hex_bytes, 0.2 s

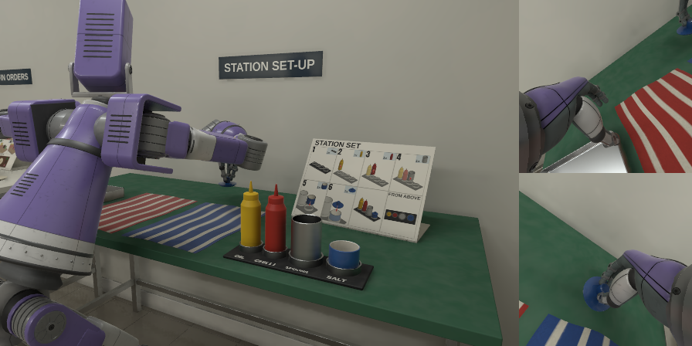R -128 304 1439, 0 100 1, 48 -1 88, 15, tips 15 32 124, 24 62 125, 7 62 125, -10 42 56. L -535 238 1455, 0 100 0, -47 0 -88, 70, tips 15 -4 125, 24 -88 126, 6 -89 126, -10 -40 66. Base. Camera 402, 0 19 98, 100 0 0

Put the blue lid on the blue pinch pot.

60D6BA78E8057FF827FFF80080080080080080080080080080080080080080080080080080045E800800800800800800800800800800800800800800800
